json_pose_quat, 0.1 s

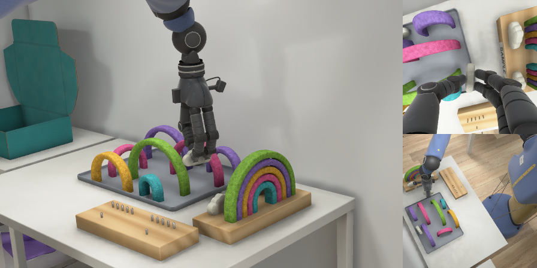R 799 43 923, 1 1 -100, 9 -100 -1, 15, tips 0 -19 176, 15 19 178, -15 19 178. Camera 280 -1357 1389, 34 90 -27, 93 -37 -6
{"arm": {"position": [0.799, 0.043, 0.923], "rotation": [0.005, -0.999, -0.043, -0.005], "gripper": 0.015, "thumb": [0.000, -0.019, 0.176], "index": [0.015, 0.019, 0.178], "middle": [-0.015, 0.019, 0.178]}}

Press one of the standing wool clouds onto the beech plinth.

{"arm": {"position": [0.780, 0.023, 0.949], "rotation": [0.003, -0.999, 0.036, -0.001], "gripper": 0.000, "thumb": [0.000, -0.015, 0.175], "index": [0.015, 0.016, 0.177], "middle": [-0.015, 0.016, 0.177]}}
